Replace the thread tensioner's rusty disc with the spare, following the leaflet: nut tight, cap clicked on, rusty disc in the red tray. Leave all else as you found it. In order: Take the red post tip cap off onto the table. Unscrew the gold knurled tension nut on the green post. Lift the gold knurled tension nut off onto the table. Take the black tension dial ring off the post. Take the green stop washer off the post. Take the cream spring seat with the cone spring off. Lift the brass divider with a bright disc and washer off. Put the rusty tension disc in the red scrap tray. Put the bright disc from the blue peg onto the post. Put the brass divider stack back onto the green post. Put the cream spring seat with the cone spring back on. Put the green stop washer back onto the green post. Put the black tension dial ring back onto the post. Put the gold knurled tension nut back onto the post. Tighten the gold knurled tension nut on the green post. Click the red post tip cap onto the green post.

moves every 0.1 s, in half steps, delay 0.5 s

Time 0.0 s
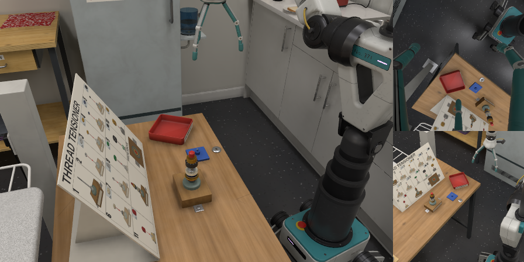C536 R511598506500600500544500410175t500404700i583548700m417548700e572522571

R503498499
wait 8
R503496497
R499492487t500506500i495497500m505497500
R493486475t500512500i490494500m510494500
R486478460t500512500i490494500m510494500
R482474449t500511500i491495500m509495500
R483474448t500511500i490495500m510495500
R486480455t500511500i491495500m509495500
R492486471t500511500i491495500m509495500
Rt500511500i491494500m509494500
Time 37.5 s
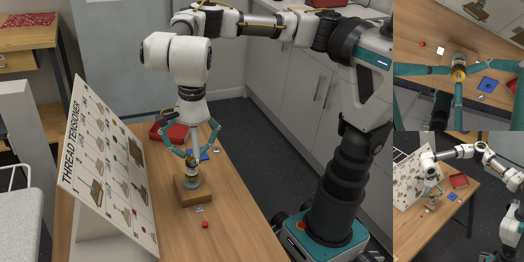C536 R497637404500600500506500600030t500478667i519510667m482511667e506572492

R503498499500644500500
R503498499500644500500
R503498499500646500500
R504498500500646500500
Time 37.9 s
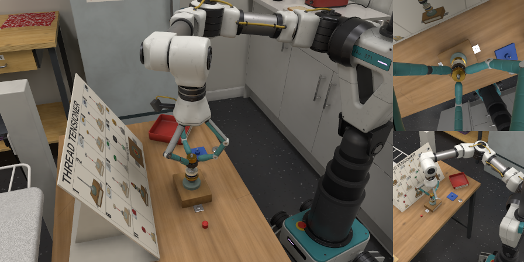C536 R497637404500600500577500564030t500478667i519510667m482511667e507571493

R504498500501646498500
R503498499501644498500
R503498499500644500500
R503498499502632501500e502492501
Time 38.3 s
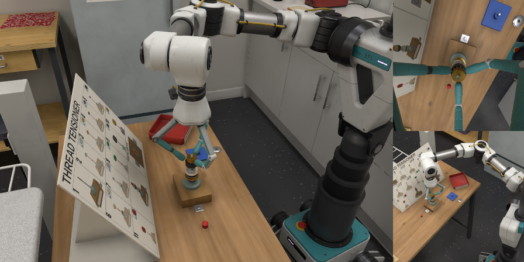C536 R497637404500600500598500478030t500478667i519510667m482511667e507570493

R503496499500612500500
R503496499500578500500
R502498501500544500500
R502498501500520500500
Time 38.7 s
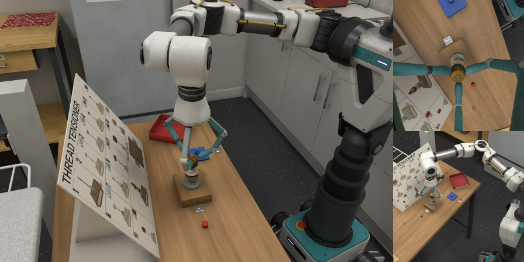C536 R497637404500600500551500414030t500478667i519510667m482511667e507569493

hold
hold
hold
Rt500503500i497499500m502499500
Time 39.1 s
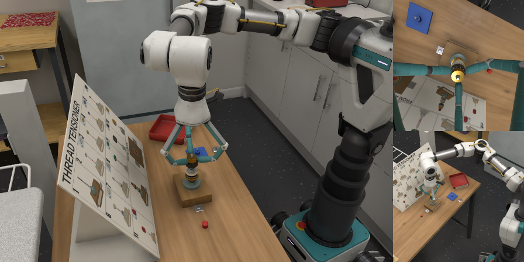C536 R497637404500600500511500401030t500478667i519510667m482511667e507568493

Rt500505500i496498500m504497500
Ri496498500
Rt500504500i496498500m504497500
Rt500502498i497499498m503499498
Rt500505497i494497496m506497496
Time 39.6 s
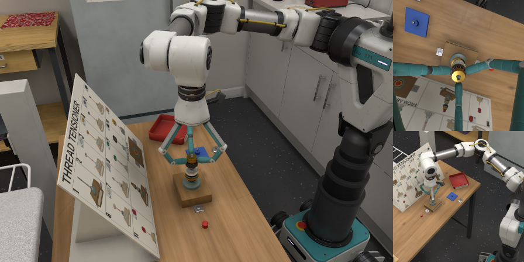C536 R497637404500600500509500400030t500478667i519510667m482511667e507568493

R503498499500496500500t500507495i491495494m509495494
R503498499500478500500i492495495
R503496499500452500500
R503496499500416500500t500506497i493495496
R503496499500386500500
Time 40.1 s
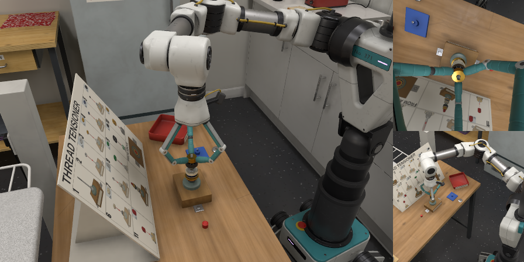C536 R497637404500600500509500400021t500483667i514509667m485509667e507568493

R503496499500366500500
R503496499499358502500
R504496500499356502500
R504496500499356502500e499504502
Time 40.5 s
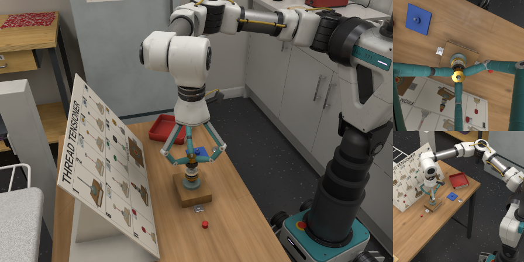C536 R497637404500600500524500403020t500484666i514508666m485508666e507569493

R504496500502354501500
R504496500502354501500
R504496500500354500500
R503496499500356500500
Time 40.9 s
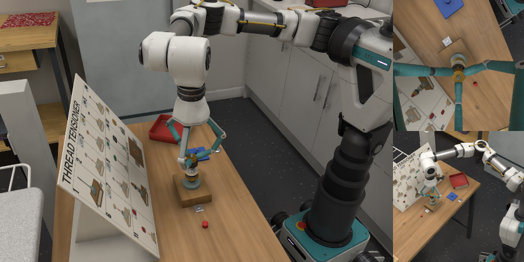C536 R497637404500600500588500453020t500484666i514508666m486508666e507570493

R503496499500356500500
R503496499499354502500
R504496500499354502500
R504496500498354499500
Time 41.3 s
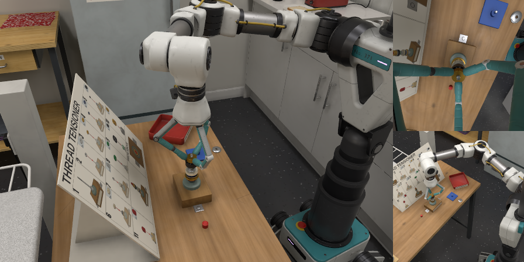C536 R497637404500600500597500522020t500484666i514508666m486508666e507571492

R504496500500356500500
R504496500500356500500
R504496500500354500500e500500500
R504496500500354500500
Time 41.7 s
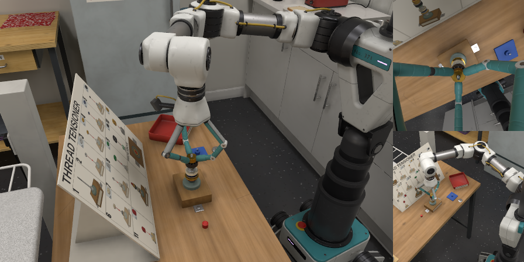C536 R497637404500600500551500586020t500484666i514508666m486508666e507572492

R503496499500354500500
R504496500500356500500
R504496500500356500500
R504496500498354499500
